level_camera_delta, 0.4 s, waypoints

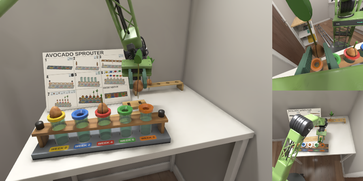R 5 192 474, 4 29 -96, -100 0 -5, 34. Base. Camera 402, 0 40 92, 100 1 0

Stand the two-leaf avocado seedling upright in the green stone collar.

R456516490486487498489 B500500500
